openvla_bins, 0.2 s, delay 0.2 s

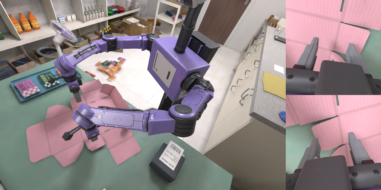R -383 10 783, -5 76 65, 54 56 -63, 60. L -249 184 654, -22 53 82, 50 78 -37, 60. Base. Camera 1502, 14 -65 -74

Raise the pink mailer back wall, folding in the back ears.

119 128 143 120 129 121 164 142 148 120 133 125 129 162 128 128 128
